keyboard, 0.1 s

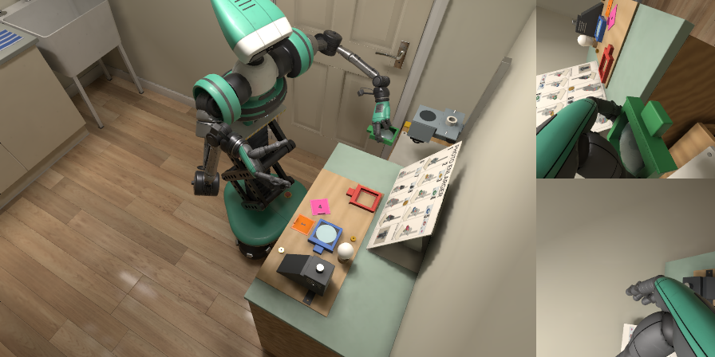R 13 748 597, 98 -16 -7, 1 43 -90, 96, tips 15 -12 123, 21 106 124, 4 106 125, -13 107 122, -28 104 102. L 471 1157 1086, 45 85 -27, 50 1 87, 92, tips 14 7 125, 24 -101 125, 7 -99 125, -10 -43 56, -22 -41 51. Base. Camera 2064, -3 81 59, 100 4 0

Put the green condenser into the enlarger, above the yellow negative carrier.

L> d10 f4 w21 x15
